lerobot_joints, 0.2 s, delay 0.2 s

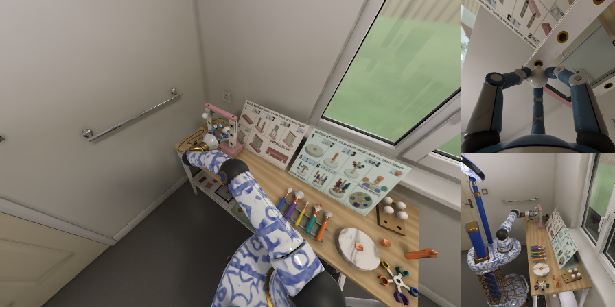R joints -51 76 22 54 64 -90 -153, 600 455 232, 95 -31 0, 30 94 -16, 28, tips 0 -21 146, 18 10 146, -20 12 146. Torso joints 568. Base. Head 22 50. Camera 12 180 809, 60 24 -77, 38 -93 0
{"j1.pos": -50.8, "j2.pos": 76.3, "j3.pos": 21.9, "j4.pos": 53.6, "j5.pos": 63.7, "j6.pos": -90.4, "j7.pos": -153.4, "grip.pos": 19, "thumb_x.pos": 0.0, "thumb_y.pos": -21.3, "thumb_z.pos": 146.3, "index_x.pos": 18.2, "index_y.pos": 10.4, "index_z.pos": 146.1, "middle_x.pos": -19.8, "middle_y.pos": 11.9, "middle_z.pos": 145.9, "t1.pos": 568.4, "forward.pos": 0.0, "left.pos": 0.0, "turn_left.pos": 0.0, "pan.pos": 22.0, "tilt.pos": 49.9}

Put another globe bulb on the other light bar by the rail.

{"j1.pos": -50.4, "j2.pos": 76.9, "j3.pos": 21.7, "j4.pos": 52.3, "j5.pos": 63.5, "j6.pos": -89.4, "j7.pos": -153.9, "grip.pos": 9, "thumb_x.pos": 0.0, "thumb_y.pos": -11.6, "thumb_z.pos": 142.1, "index_x.pos": 5.4, "index_y.pos": 3.0, "index_z.pos": 140.0, "middle_x.pos": -7.8, "middle_y.pos": 4.4, "middle_z.pos": 139.8, "t1.pos": 568.4, "forward.pos": 0.1, "left.pos": -0.2, "turn_left.pos": 0.0, "pan.pos": 22.1, "tilt.pos": 49.9}
